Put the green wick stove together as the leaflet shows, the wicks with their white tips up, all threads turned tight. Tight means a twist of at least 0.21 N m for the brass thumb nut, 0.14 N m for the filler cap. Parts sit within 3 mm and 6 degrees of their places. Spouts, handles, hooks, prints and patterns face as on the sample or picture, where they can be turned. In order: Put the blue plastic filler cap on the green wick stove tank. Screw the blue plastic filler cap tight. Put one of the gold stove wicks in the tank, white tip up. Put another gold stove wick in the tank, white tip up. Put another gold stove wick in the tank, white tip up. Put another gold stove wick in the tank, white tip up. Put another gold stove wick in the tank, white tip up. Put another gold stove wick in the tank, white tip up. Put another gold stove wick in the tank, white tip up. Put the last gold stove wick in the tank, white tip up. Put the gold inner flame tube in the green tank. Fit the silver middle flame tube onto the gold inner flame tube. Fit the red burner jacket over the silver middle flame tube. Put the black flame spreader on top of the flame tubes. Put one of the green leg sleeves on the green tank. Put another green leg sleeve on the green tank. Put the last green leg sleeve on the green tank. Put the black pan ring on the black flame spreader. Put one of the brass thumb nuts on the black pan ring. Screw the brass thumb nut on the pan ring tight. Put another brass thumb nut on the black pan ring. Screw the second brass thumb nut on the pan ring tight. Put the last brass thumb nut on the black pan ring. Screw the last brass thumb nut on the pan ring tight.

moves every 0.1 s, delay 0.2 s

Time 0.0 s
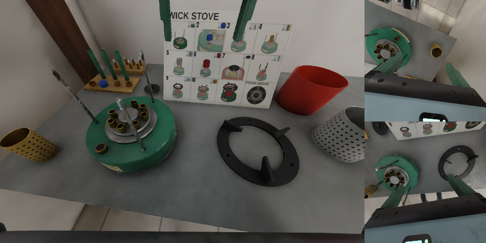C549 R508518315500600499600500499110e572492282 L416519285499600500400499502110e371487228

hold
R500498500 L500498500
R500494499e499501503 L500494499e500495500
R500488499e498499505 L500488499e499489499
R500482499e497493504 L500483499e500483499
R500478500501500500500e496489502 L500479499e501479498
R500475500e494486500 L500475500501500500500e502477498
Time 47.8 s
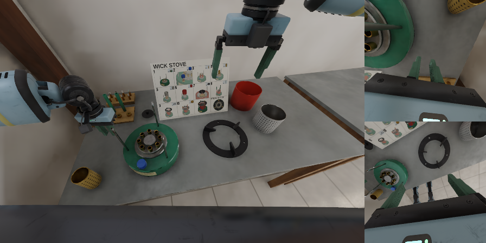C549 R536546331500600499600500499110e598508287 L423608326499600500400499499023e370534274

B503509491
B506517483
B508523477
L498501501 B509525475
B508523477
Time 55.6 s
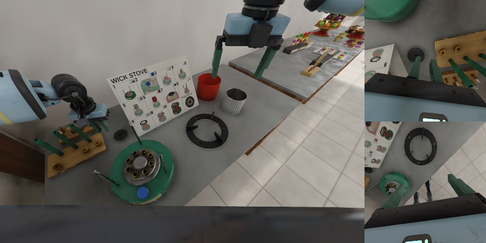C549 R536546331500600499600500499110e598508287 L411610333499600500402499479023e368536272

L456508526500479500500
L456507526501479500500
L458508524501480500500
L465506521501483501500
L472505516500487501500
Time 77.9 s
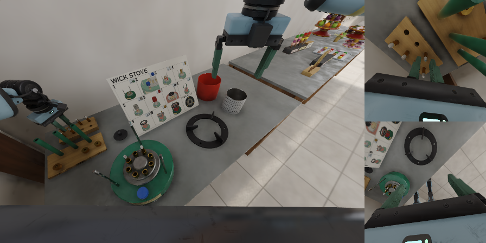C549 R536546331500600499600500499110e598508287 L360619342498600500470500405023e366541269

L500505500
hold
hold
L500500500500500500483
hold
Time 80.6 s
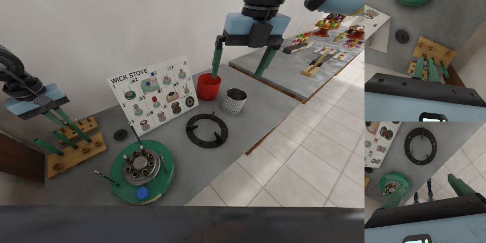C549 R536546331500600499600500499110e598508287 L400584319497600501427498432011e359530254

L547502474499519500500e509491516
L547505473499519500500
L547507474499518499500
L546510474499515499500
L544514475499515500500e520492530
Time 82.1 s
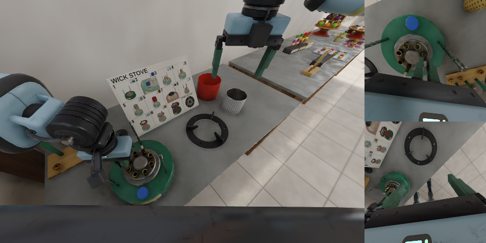C549 R536546331500600499600500499110e598508287 L452597289498600501400498493011e378525281

L500500501
L501500501
L501502500
L501504500
L500505500
L500506500
L500506500
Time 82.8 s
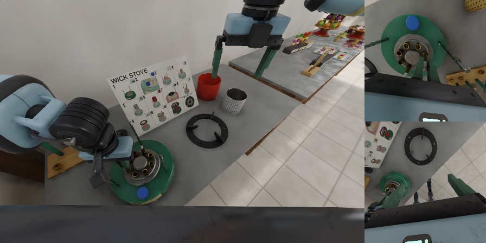C549 R536546331500600499600500499110e598508287 L452598289498600501400498493011e378525281

L500506500
L500506501
L500507501
L500507500
L500507500
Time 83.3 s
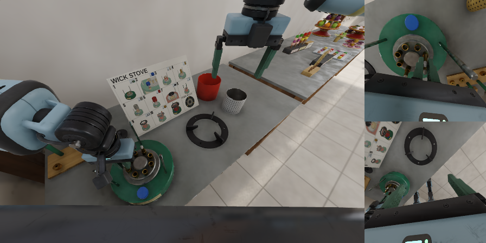C549 R536546331500600499600500499110e598508287 L452601289498600501400498493011e378527282

L500507500
L500507500
hold
hold
L500500500
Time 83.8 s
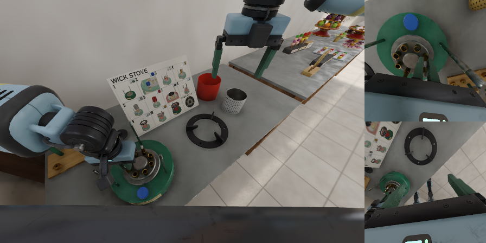C549 R536546331500600499600500499110e598508287 L452604289498600501400498493011e379529282

hold
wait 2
L500500500500500500510
L500501500500500500509
L500502500
L501502500
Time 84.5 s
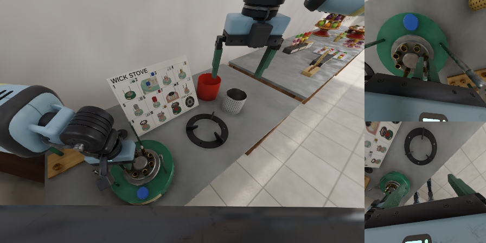C549 R536546331500600499600500499110e598508287 L452604289498600501400498493013e379529282

hold
L500495500
L499488500
L499482501
L499479502500500500503
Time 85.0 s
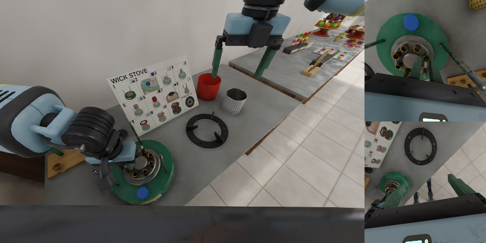C549 R536546331500600499600500499110e598508287 L452604289498600501400498493020e379529282

L492481508500497500500
L482486516500493500500
L471490525500489500500e481500478
L463491533500485500500e480503476
L459495536500485500500e481506477
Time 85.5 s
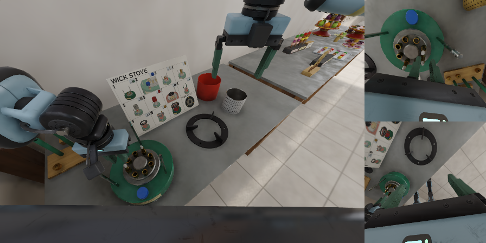C549 R536546331500600499600500499110e598508287 L448594293498600501401498488023e374525277

L459499536500486500500e486507482
L459503536501484500500e490505486
L459505536501482500500
L459507537501482500500
L460509536500482500500
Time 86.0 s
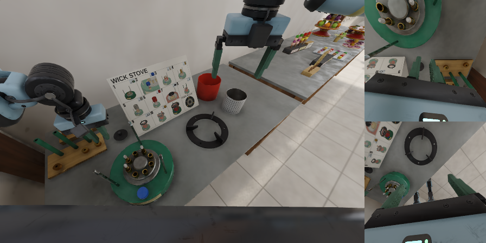C549 R536546331500600499600500499110e598508287 L427592312499600500408499461023e366528266

L460511536501483500500
L460512536501483500500
L460514536501483500500
L461515536501484501500e509503515
L462518535501485501500e511504517
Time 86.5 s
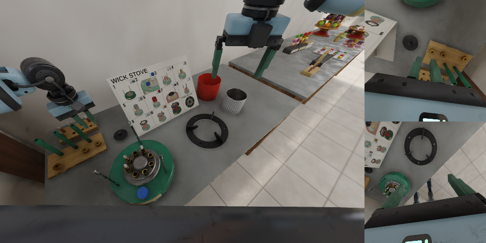C549 R536546331500600499600500499110e598508287 L404597332499600500426500432023e365532266

L463519535501485500500e513508519
L463521534501485500500e516512523
L465522533501485500500e520515526
L470521529501487500500e522516526
L476518524501490500500
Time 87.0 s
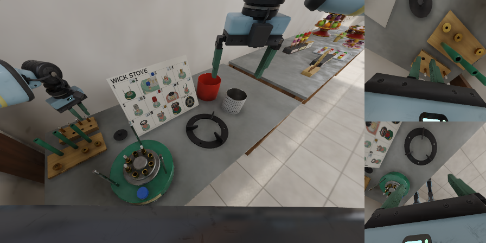C549 R536545331500600500600500499110e598508287 L383607351499600500450500414023e371536276

L483514516501493501500
L490509511501496501500
L496504506
hold
L501500501500500500500
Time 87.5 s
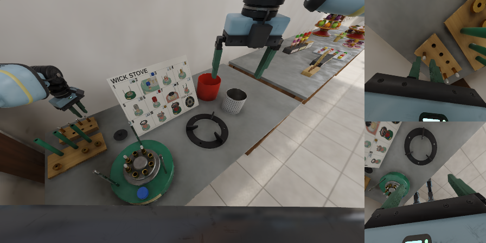C549 R536546331500600499600500499110e598508287 L371615362499600501465501406023e382543286

hold
hold
hold
L500505499
L499511499499500501500
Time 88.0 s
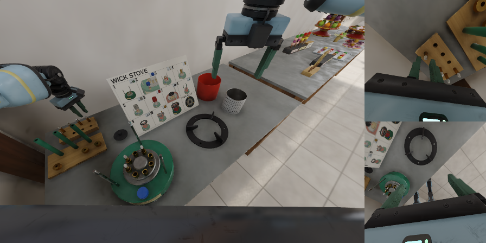C549 R536546331500600499600500499110e598508287 L371615362499600501466501406023e383544287

L499515500
L500516501500500500500
L500514501
L500510500
hold
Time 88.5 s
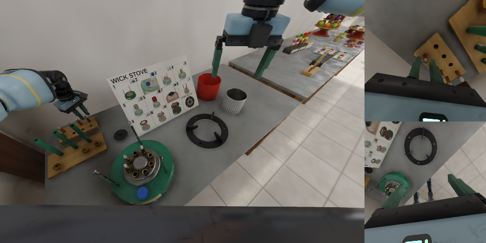C549 R536546331500600499600500499110e598508287 L370621362499600500466500406023e384547288

L500501500
hold
L500500500500500500484
hold
L500500500
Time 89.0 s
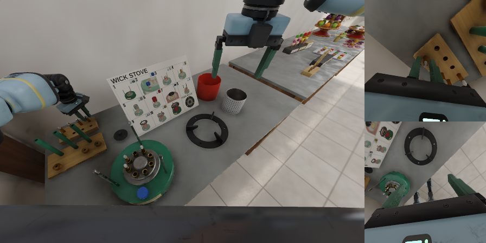C549 R536546331500600499600500499110e598508287 L371624362499600500465500406023e385549289

hold
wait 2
L500494500
L500487500
L501482499
L504482497500499500500
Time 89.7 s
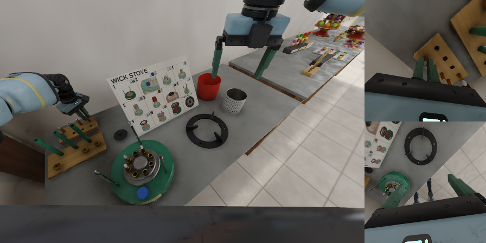C549 R536546331500600499600500499110e598508287 L371623362499600500465500406011e385548289

L513484491500496500500
L523486484500491500500
L533487477499487499500
L540488473499485499500
L543488471499484500500e485484481
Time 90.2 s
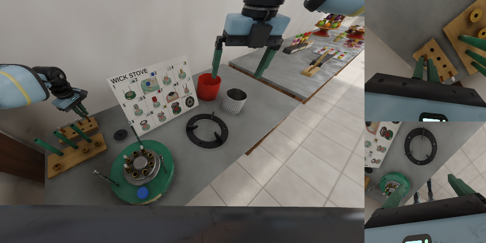C549 R536546331500600499600500499110e598508287 L376614358498600501472500404011e378541283

L543488471500484500500e489486486
L543488470500484499500e491490488
L542489470499484499500e494492491
L543489471499484499500e497490494
L543488471499484500500
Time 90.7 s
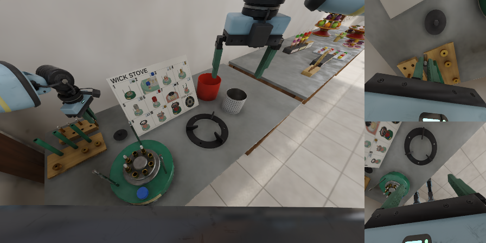C549 R536545330500600499600500499110e598508287 L398607343498600501501501400011e370533273

L543488471499484500500
L543489471499484500500
L543488471500484499500
L542488471500484499500
L542488471499483500500e513488512
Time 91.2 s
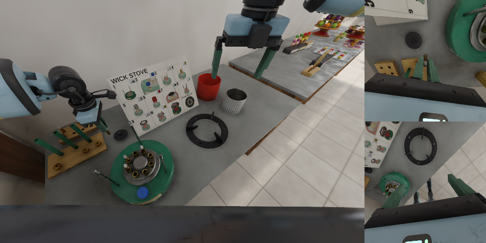C549 R536546331500600499600500499110e598508287 L422601327498600501531501405011e370529273

L542489472499483500500e517485515
L540490473500484500500
L537491475500485500500
L530497479499488500500
L521503486499492499500
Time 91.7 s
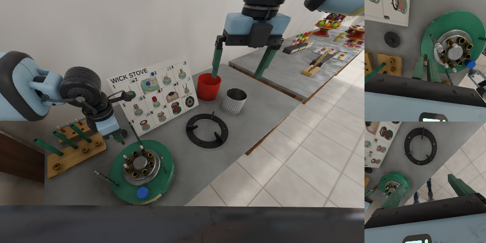C549 R536545331500600499600500499110e598508287 L444595311499600501558502419011e377522278

L511508492
L504509497500499500500
L501506499
hold
hold
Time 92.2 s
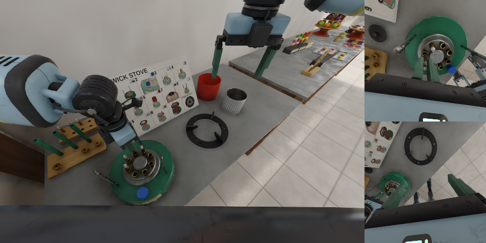C549 R536545331500600499600500499110e598508287 L454596304499600500568501427011e383522284

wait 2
L499501501
L498502501
L498504501
L499505500
L500506500
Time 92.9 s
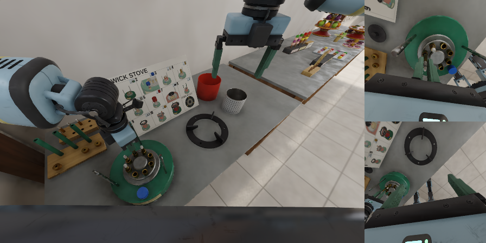C549 R536546331500600499600500499110e598508287 L454597304499600500568501427011e383522284

L500506500
L500506500
L500506500
L500506500
L500507500
